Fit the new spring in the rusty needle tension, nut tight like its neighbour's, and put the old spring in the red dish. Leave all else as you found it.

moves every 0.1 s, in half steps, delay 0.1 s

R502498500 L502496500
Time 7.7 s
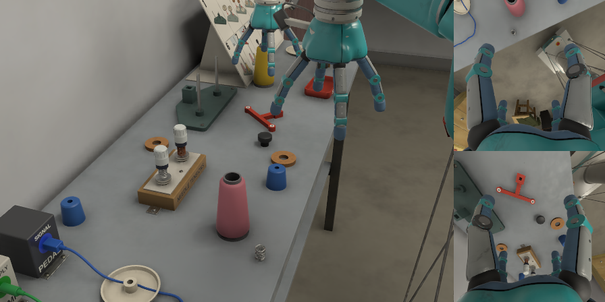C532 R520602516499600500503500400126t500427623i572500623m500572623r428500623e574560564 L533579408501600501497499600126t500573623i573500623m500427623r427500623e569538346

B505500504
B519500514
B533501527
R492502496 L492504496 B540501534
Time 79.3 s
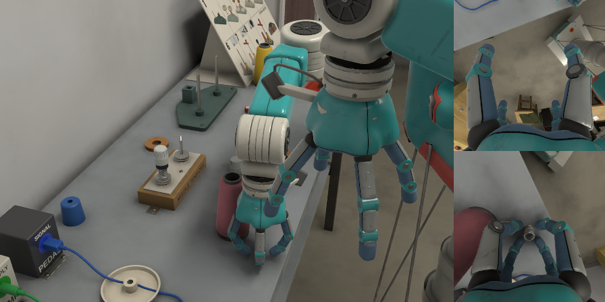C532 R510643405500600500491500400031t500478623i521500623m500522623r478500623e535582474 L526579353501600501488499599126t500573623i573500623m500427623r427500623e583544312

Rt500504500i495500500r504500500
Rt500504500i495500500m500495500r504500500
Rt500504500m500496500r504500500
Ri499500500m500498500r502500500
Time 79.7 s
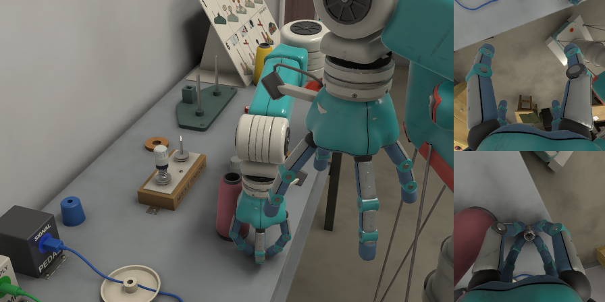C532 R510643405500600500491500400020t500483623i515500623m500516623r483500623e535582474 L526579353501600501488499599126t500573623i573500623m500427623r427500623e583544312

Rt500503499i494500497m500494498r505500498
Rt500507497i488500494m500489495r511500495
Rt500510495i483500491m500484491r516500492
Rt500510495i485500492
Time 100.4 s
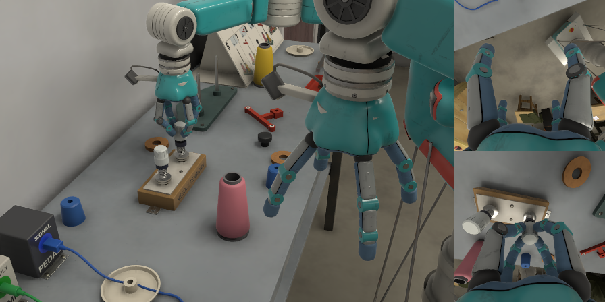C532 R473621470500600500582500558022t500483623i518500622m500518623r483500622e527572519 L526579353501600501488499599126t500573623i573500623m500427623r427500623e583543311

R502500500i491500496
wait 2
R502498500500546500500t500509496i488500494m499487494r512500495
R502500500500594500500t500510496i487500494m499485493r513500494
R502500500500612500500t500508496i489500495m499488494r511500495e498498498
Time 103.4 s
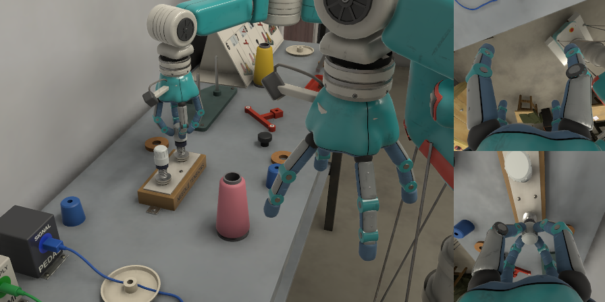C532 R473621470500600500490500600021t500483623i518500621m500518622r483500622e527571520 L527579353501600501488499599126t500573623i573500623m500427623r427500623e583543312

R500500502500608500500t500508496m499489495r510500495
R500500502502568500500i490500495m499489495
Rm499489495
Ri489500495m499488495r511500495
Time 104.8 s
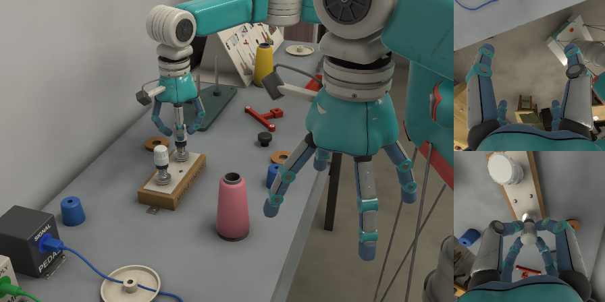C532 R473622471500600500466500594031t500479623i522500622m500523623r478500622e527571520 L526578353501600501488499599126t500573623i573500623m500427623r427500623e583543312

R502494500500386500500t500498500i502500501m500501500r499500501
R502496500500386500500r499500501
R502496500498386500500
R502496500498386498500r499500500
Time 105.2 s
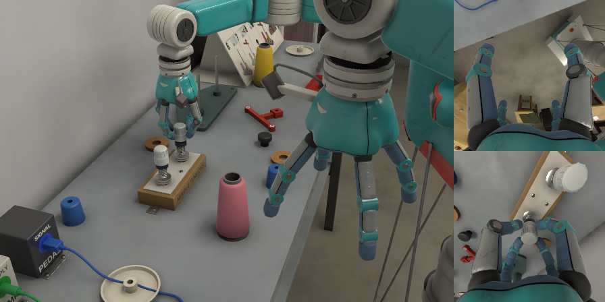C532 R473622471500600500408500539034t500476623i523500623m500524623r477500623e527572520 L526579353501600501488499599126t500573623i573500623m500427623r427500623e583543312

R502498502500386500500e498494498
R502498500500386500500
R502496500500386500500
R502496500500386500500
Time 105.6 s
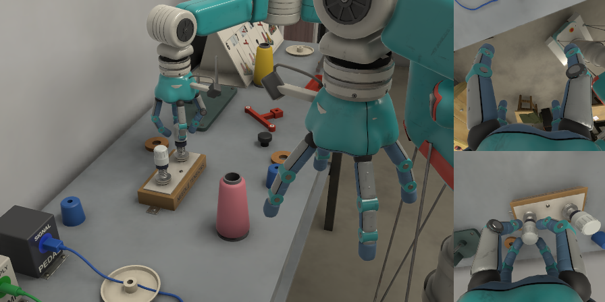C532 R473622471500600500410500457034t500476623i523500623m500524623r476500623e527571520 L526579353501600501488499599126t500573623i573500623m500427623r427500623e583543312

R500496500500386500500
R502496500500386500500
R502496500500388500500e500498500
R502496502500386500500
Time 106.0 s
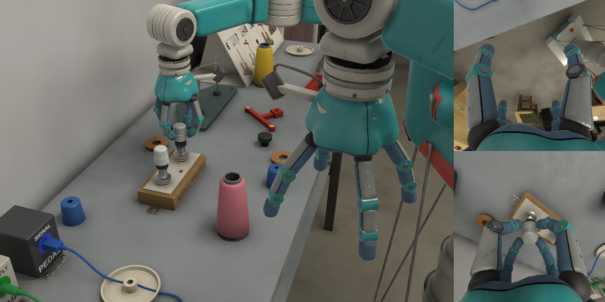C532 R473621470500600500471500404034t500476623i523500623m500524623r476500623e527572520 L526578353501600501488499599126t500573623i573500623m500427623r427500623e583543311

R502496500500386498500
R502498500500386498500
R502498500500386500500e498498498
R502496500498386500500
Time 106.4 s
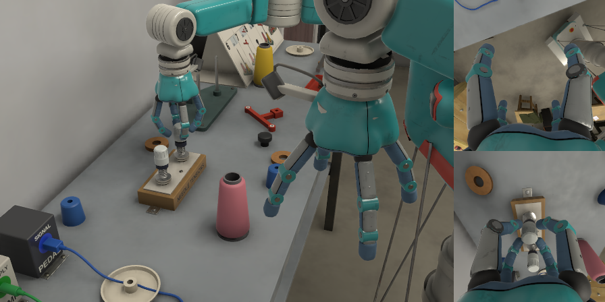C532 R473622471500600500552500414034t500476623i523500623m500524623r476500623e527572520 L526579353501600501488499599126t500573623i573500623m500427623r427500623e583543311

R502494500498386500500
R502496500500386500500
R502498500500386500500
R502498500500394500500e500496500
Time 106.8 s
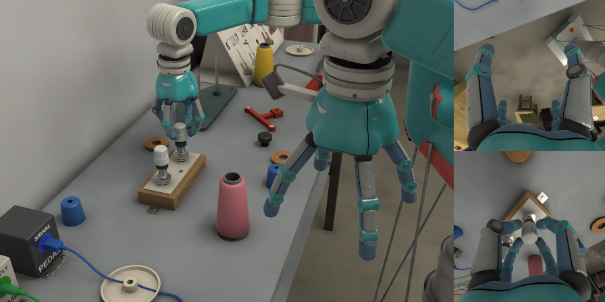C532 R473621471500600500598500481034t500476623i523500623m500524623r476500623e527573520 L526578353501600501488499599126t500573623i573500623m500427623r427500623e583543311

R500496502500432500500
hold
hold
hold
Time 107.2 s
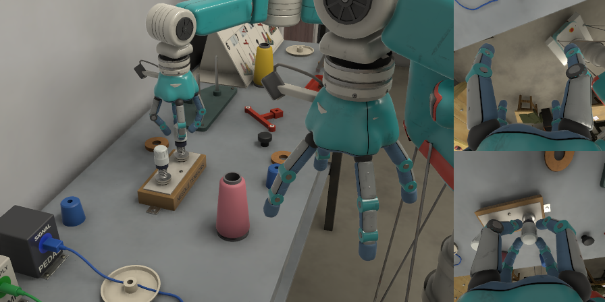C532 R473621471500600500598500521034t500476623i523500623m500524623r476500623e527572520 L526578353501600501488499599126t500573623i573500623m500427623r427500623e583543312

Rt500504500i496500500m500496500r505500500
R502498500500502500500
Rt500504500m500496500r505500500
R502498500500504500500t500504500i496500500m500495500r505500500
R502496500500506500500t500504500i496500500m500495500r503500500
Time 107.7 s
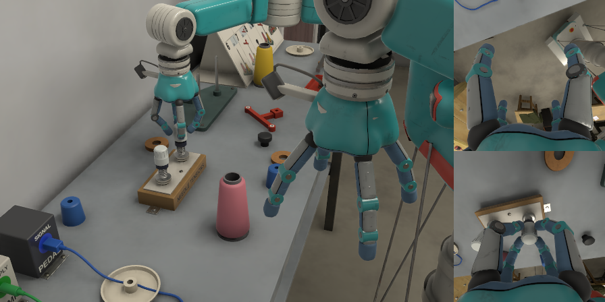C532 R473621471500600500598500520027t500480623i520500623m500520623r480500623e527572519 L526578353501600501488499599126t500573623i573500623m500427623r427500623e583543312

R502496500500516500500t500504500m500499500r500500499
R502498500500552500500t500501500i499500500m500498499r503500499
R502498500500590502500t500507496i490500495m500488494r513500494
R502498500500608502500t500512493i483500491m500480490r520500490
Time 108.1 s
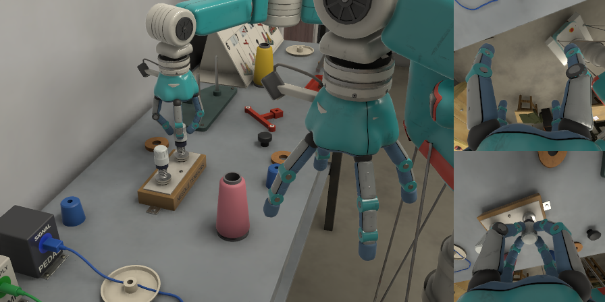C532 R473621471500600500600500493024t500482624i518500623m500519623r481500623e527572520 L526578353501600501488499599126t500573623i573500623m500427623r427500623e583543312

R502498500500612500500t500513493i482500490r519500490e500496500
R502496500500614500500t500513493i481500490m500479489r521500489
R502496500502614500500
R502496500500612500500t500514493i480500489m500478488
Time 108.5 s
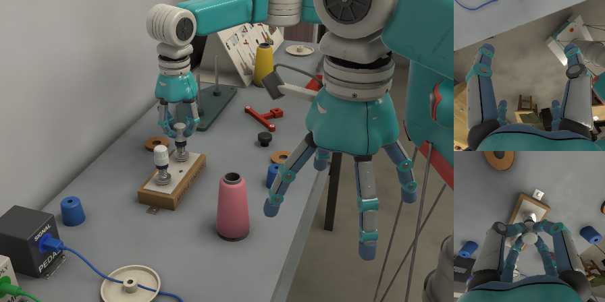C532 R473621471500600500562500422021t500483622i517500622m500517623r483500623e527572520 L526579353501600501488499599126t500573623i573500623m500427623r427500623e583543312

R502496500500612502500t500516491i478500487m500476486r524500486
R502496500500614502500e498496500
R502496500502614500500i477500486m500475485
R502496500500614500500
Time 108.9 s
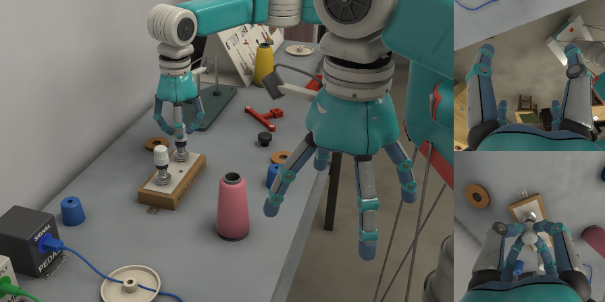C532 R473621471500600500485500401021t500484622i517500622m500517623r483500623e527572520 L526579353501600501488499599126t500573623i573500623m500427623r427500623e583543312

R500496500500614500500e500496498
R500496500500614500500
R502496500502614500500
R502496500500614502500
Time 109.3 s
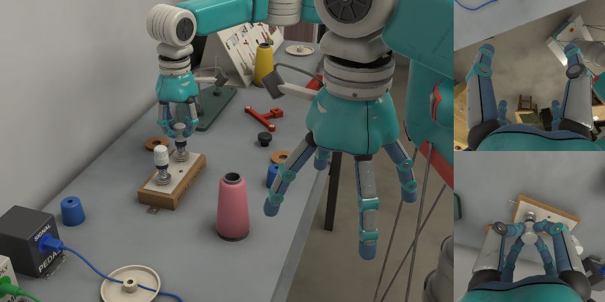C532 R473621471500600500416500445020t500483622i517500622m500517623r483500623e527572520 L527578353500600501488499599126t500573623i573500623m500427623r427500623e583543312

R502496500500612502500e500494502
R502496500500612500500
R500496500500614500500
R502496500500614500500
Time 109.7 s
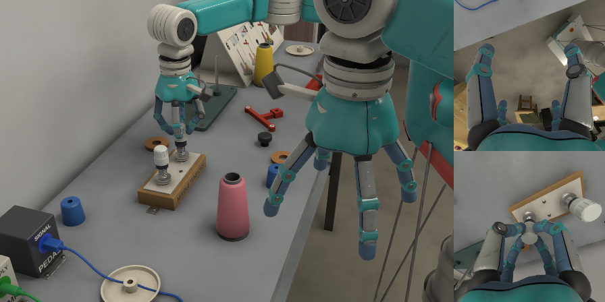C532 R473622470500600500403500524020t500483622i517500622m500517623r483500623e527571520 L526578353501600501488499599126t500573623i573500623m500427623r427500623e583543312

R502496500500614500500
R502496500502612500500e502494500
R502496500502614500500
R502496500500614502500
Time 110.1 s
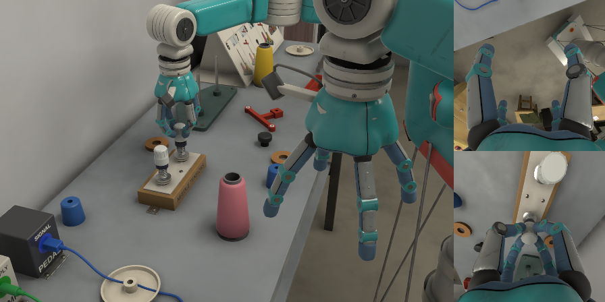C532 R473622470500600500453500588020t500483622i517500622m500517623r483500623e527571519 L526579353501600501488499599126t500573623i573500623m500427623r427500623e583543312

R502496500500612502500
R502496500500614500500e500496498
R502498500500606500500
R502496500500566500500
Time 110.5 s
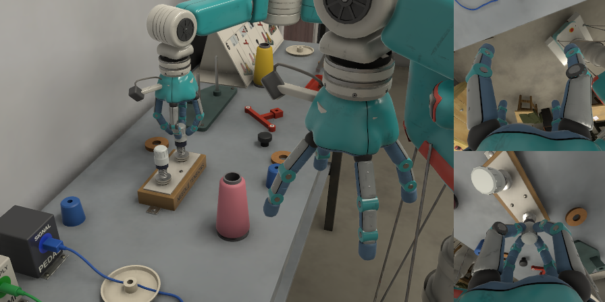C532 R473622470500600500533500594020t500484622i517500622m500517623r483500623e527570520 L526578353500600501488499599126t500573623i573500623m500427623r427500623e583543311

R502496500500526500500
hold
hold
R502496500500496500500t500513493i482500490m500481490r519500490
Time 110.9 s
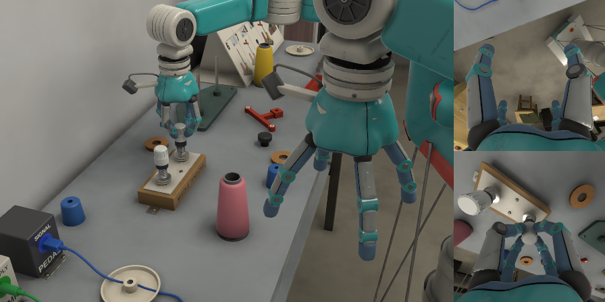C532 R473622470500600500551500586020t500484622i517500622m500517623r483500623e527570520 L526579353501600501488499599126t500573623i573500623m500427623r427500623e583543311

R502496500500488500500t500504498i493500497m500493497r507500497
R502496500500450500500t500499500i501500500m500501500r499500500
R502498500500410500500t500498500i502500500m500502500r498500500
R502498500500390500500t500497500i503500500m500503500r497500500e502498502
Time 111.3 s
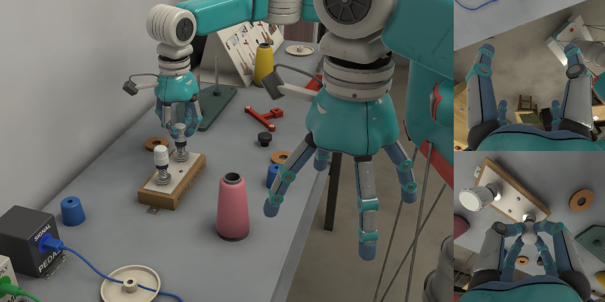C532 R473621470500600500528500596024t500482623i518500622m500519623r481500623e527571519 L526578353501600501488499599126t500573623i573500623m500427623r427500623e583543311

R502498500500388500500t500496500i503500500m500503500r497500500
R502496500500386500500t500497500i503500500m500503500r497500500
R502498500498386500500t500498500r497500500
R502496500498386500500t500498500i502500500m500502500
